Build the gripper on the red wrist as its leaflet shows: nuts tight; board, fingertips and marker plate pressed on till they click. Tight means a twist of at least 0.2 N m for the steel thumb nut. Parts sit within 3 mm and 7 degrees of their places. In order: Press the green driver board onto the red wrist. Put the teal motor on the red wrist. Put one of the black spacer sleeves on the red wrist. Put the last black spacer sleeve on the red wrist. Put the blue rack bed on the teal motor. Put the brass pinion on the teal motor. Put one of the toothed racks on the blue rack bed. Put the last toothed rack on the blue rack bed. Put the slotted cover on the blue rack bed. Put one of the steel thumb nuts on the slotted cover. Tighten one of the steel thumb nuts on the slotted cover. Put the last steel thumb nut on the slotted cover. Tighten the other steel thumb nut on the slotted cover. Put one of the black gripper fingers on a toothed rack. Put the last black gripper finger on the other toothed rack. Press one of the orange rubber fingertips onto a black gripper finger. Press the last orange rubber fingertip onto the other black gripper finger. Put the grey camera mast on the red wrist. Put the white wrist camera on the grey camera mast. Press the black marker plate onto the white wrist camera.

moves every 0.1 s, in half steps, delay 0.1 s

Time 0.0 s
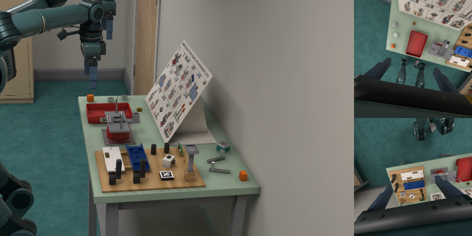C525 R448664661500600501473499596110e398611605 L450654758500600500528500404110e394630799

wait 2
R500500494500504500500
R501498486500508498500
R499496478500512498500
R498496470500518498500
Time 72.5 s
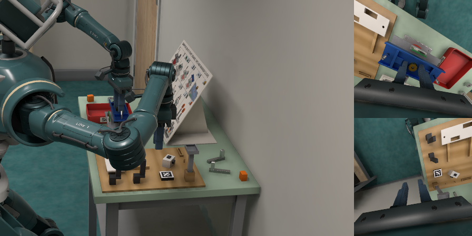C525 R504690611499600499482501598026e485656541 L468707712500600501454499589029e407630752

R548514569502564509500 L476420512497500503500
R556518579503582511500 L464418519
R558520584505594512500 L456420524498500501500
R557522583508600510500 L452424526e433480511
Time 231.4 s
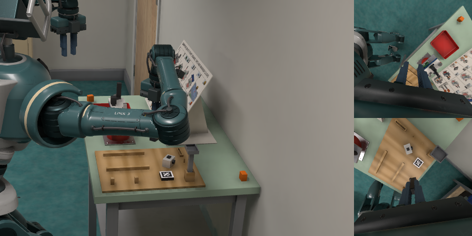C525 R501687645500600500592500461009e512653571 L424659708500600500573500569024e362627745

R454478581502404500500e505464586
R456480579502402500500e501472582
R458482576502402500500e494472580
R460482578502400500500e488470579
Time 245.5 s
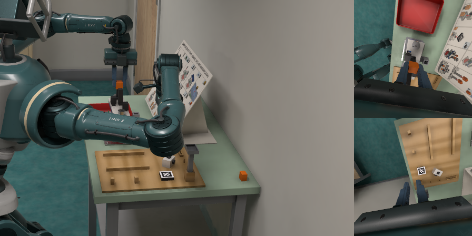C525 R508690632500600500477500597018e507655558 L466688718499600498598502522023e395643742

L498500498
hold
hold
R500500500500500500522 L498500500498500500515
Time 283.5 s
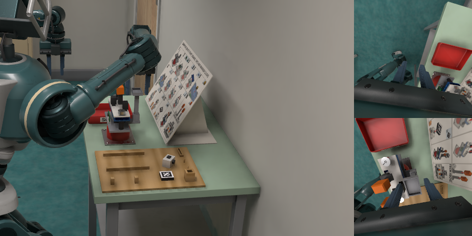C525 R481694716499600501597501524056e489632640 L406690742500600499598501522032e332652747

R513462475500488500500
R535478440500474500500
R553504411500460500500
R561528400500452498500
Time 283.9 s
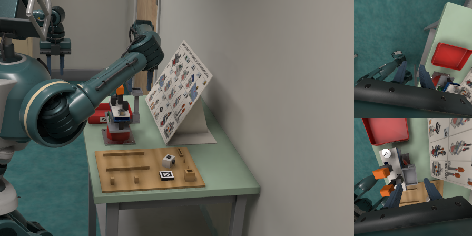C525 R485689709499600501594501534056e493628633 L406690742500600499598500522032e332652747

R559546401500444498500
R557556403498442500500e549526407
R557564403498442500500e541530410
R555568407500444498500e533534412
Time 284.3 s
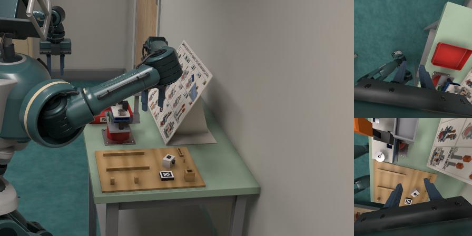C525 R498698688499600501573500568056e505632612 L406690742500600499598500522032e332652747

R551570413500452498500
R548572421498464500500
R538568436498476500500
R522558461
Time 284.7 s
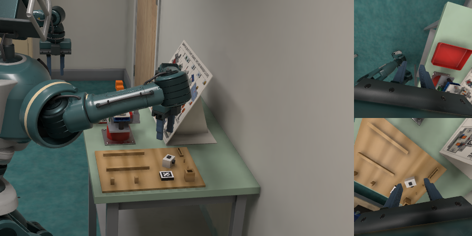C525 R509713668500600500544500590056e512640594 L406690742500600499598500522032e332653747

R509540483
R502520498
hold
hold
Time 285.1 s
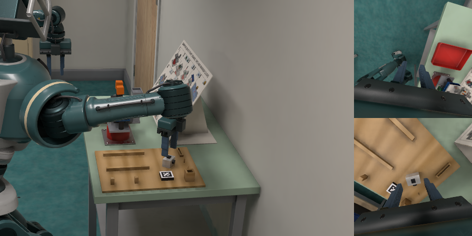C525 R512722663500600500540500592056e513645590 L406690742500600499598501522032e332652747

R500498500
hold
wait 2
R502512500500498500500
R502526500500496500500
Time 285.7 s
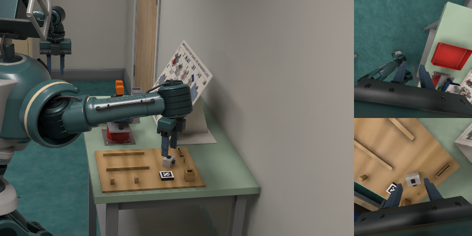C525 R512722663500600500540500592056e513645590 L406690742500600499598501522032e333652747

R500534500
R500536500
R500530500
R500522500
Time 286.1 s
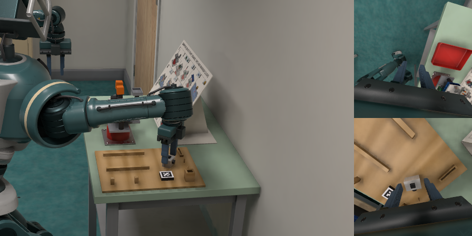C525 R512730663500600500539500592056e513648592 L406690742500600499598501522032e333652747

R502512500
hold
hold
hold
R500500500500500500460
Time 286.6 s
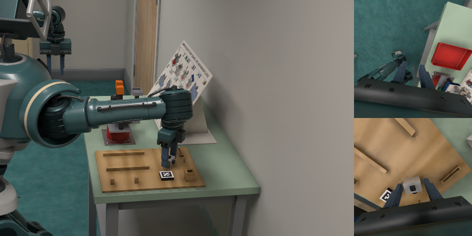C525 R513732663500600500539500592056e514650592 L406690742500600499598501522032e333652747

R500500500500500500460
R500500500500500500460
R500500500500500500460
R500500500500500500460
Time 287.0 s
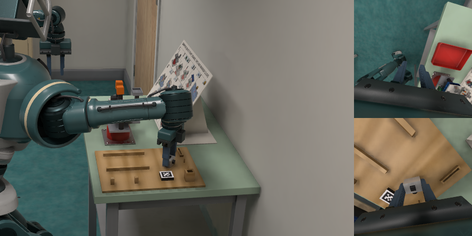C525 R513732663500600500539500592040e514650592 L406690742500600499598501522032e333652747

hold
R498490502500502500500
R498476504500504500500e498486498
R493460512500518500500e494472508
R483448527500540500500
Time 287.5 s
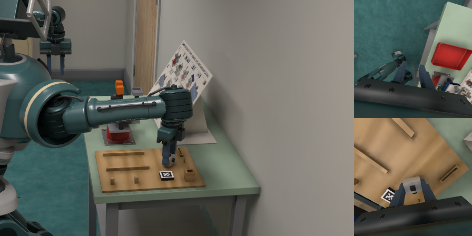C525 R512729664500600500540500592039e513648592 L406690742500600499598501522032e333652747

R474438544500562500500
R467430554500582502500
R465430556500592502500
R465432556500598500500e477454551
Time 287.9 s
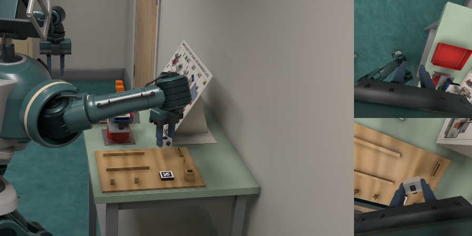C525 R507716672500600500576500565039e511641599 L406690742500600499598501522032e333652747

R467438556500600500500e473454552
R469440554500600502500e471458552
R467440554500600502500e467460552
R467442556500600500500e463460552
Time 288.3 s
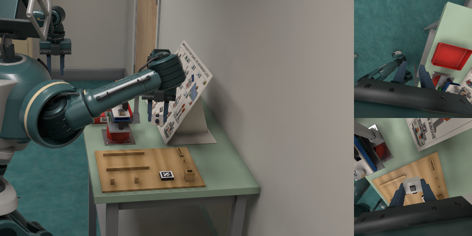C525 R500702684500600500600500496039e506631610 L406690742500600499598501522032e333653747

R465442558498600500500e457462554
R463440562500602502500e451462557
R460438568500600502500
R456436575500594500500
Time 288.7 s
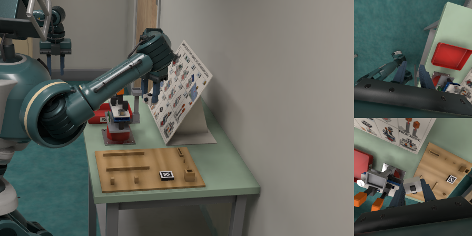C525 R492689697500600500569501428039e496623622 L406690742500600499598501522032e333652747

R456452575500574500500
R460484566500540500500
R475512545500514500500
R489530521
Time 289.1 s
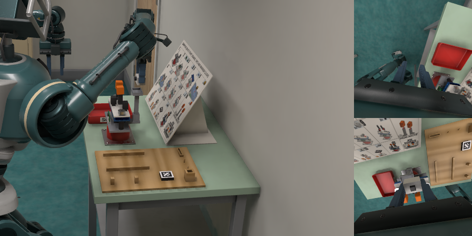C525 R483680713500600500523500403039e484620637 L406690742500600499598501522032e333652747

R498528504
hold
hold
R500500500
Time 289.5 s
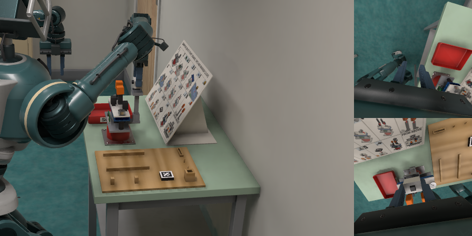C525 R481685715500600500522500402039e483623640 L406690742500600499598501522032e333652747

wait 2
R500500500500502500500
hold
R500500500500500500500
hold
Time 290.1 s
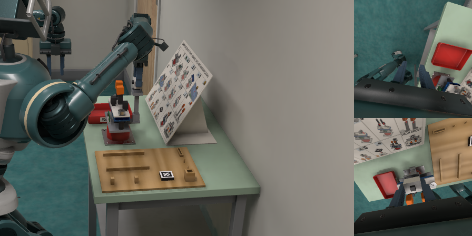C525 R481685715500600500522500402039e483623640 L406690742500600499598501522032e333652747

hold
R500502500
R500506500500498498500
R500510502
R498510502500498498500
R498508502500498498500
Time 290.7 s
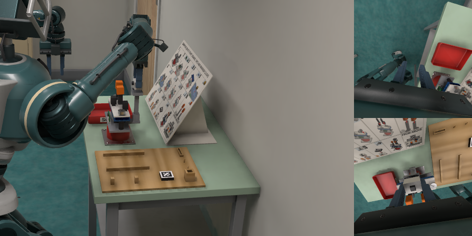C525 R481686716501600500523500403039e483623640 L406690742500600499598501522032e333652747

R500508500
R500510500
R500510500
R500510500
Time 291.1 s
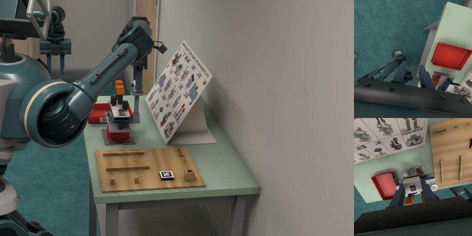C525 R481688716502600500524500403039e483624640 L406690742500600499598501522032e333652747

R500510500
hold
hold
hold
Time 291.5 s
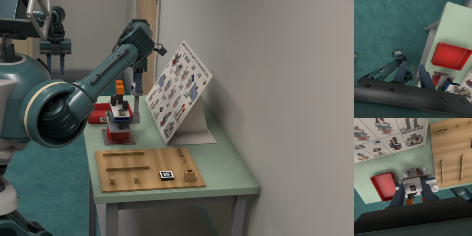C525 R481690716502600500523500403039e483624641 L406690742500600499598501522032e333652747

hold
R500500500500500500517
hold
hold
hold
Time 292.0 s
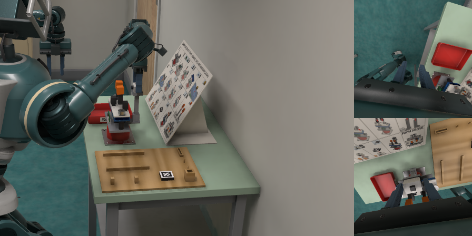C525 R481690716501600500523500403056e484625641 L406690742500600499598501522032e333652747

R500490498500498500500
R502468496500494500500
R509454477500484500500
R521452445500468500500
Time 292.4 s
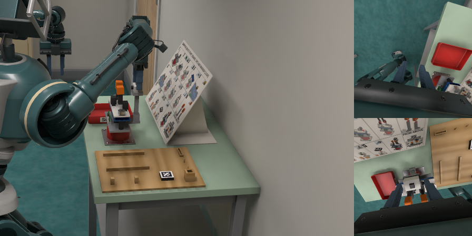C525 R482685715501600500527500404056e483623640 L406690742500600499598501522032e333652747

R535470416500454500500
R542504399500444500500e557484403
R544532393498436500500e558502399
R542548395498430502500e559520401
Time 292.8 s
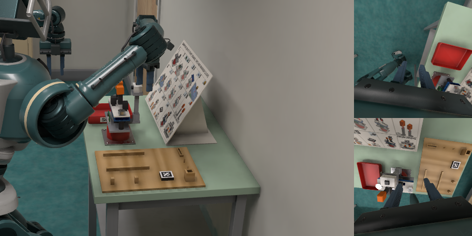C525 R489682696502600501560500420056e493618623 L406690742500600499598500522032e332652747

R540558398498428502500
R541564402500428500500
R539566404500428500500
R539570406498430500500
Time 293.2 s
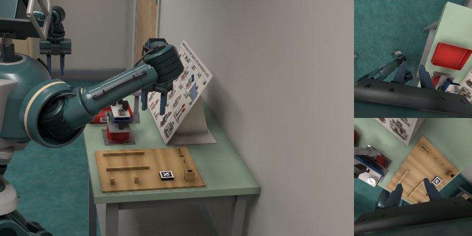C525 R499695674501600501593500463056e504625601 L406690742500600499598500522032e332652747

R537574408498434500500e521546417
R537576410498440500500
R533574416498452500500
R532574424500468500500e506564428
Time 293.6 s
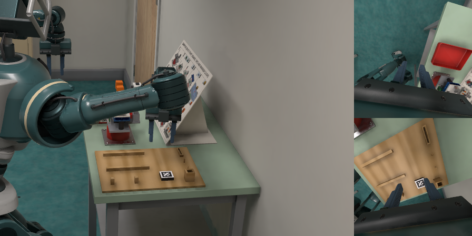C525 R507711653500600500600500510056e510635582 L406690742500600499598500522032e332652747

R523566443500484500500
R514554467
R505534490498498498500
R502514498
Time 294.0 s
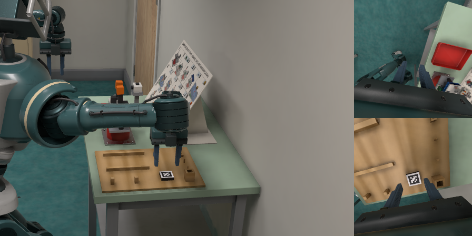C525 R511724643500600500598500521056e510646571 L406690742500600499598501522032e332652747

R500502500500500500500
hold
hold
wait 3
R502518500e504518500
